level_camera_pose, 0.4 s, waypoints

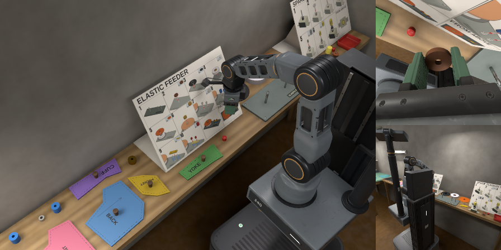R 161 986 953, 0 100 -1, 12 1 99, 39. Base. Camera 1906, 0 75 66, 100 0 0
R540746488500600499512501599039 B500500500

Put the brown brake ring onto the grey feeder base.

R540746488500600500512500599029 B443501480
